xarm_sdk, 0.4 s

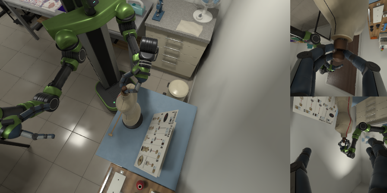R 553 -486 1329, 23 85 -47, -97 22 -9, 126, tips 0 -73 146, 12 72 147, -12 71 147. L 597 -137 1276, -11 -79 -60, 99 -9 -7, 17, tips 0 17 144, 12 -17 145, -12 -16 146. Base. Camera 928 -276 1921, -33 27 -91, 62 79 1
right.set_servo_cartesian([552.6, -486.2, 1328.7, -169.2, 61.4, -93.1])
right.set_gripper_position(850)
right.move_thumb(0.0, -72.9, 145.6)
right.move_index(11.5, 72.4, 146.6)
right.move_middle(-11.5, 71.5, 146.7)
left.set_servo_cartesian([596.9, -136.5, 1275.8, -173.5, 52.8, 90.1])
left.set_gripper_position(114)
left.move_thumb(0.0, 17.4, 143.9)
left.move_index(11.5, -17.5, 145.4)
left.move_middle(-11.5, -15.9, 145.8)
base.move(0.0, 0.0, 0.0)

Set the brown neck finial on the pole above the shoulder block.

right.set_servo_cartesian([554.3, -486.1, 1328.0, -169.3, 61.4, -93.2])
right.move_index(11.5, 73.2, 146.6)
right.move_middle(-11.5, 71.8, 146.6)
left.set_servo_cartesian([601.0, -136.3, 1273.9, -172.7, 52.7, 54.8])
left.set_gripper_position(14)
left.move_thumb(0.0, -1.1, 136.5)
left.move_index(11.5, 1.1, 137.5)
left.move_middle(-11.5, 0.3, 139.6)
base.move(0.0, -0.2, 0.0)
